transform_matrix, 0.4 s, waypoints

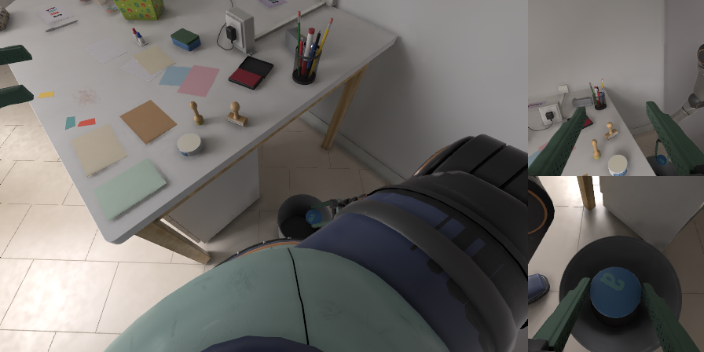R 210 -360 369, 37 48 -79, 79 -61 0, 68. L 484 107 1045, -8 -99 -7, -100 8 -3, 80. Camera 95 -35 1225, 40 -26 -88, -53 -85 0
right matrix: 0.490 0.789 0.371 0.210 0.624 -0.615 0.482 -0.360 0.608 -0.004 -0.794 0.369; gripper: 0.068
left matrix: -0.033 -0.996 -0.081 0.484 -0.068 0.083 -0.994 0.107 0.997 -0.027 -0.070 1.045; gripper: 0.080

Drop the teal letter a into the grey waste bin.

right matrix: 0.577 0.789 0.211 0.209 0.735 -0.614 0.288 -0.360 0.357 -0.011 -0.934 0.321; gripper: 0.058
left matrix: -0.033 -0.996 -0.082 0.484 -0.067 0.084 -0.994 0.107 0.997 -0.027 -0.069 1.045
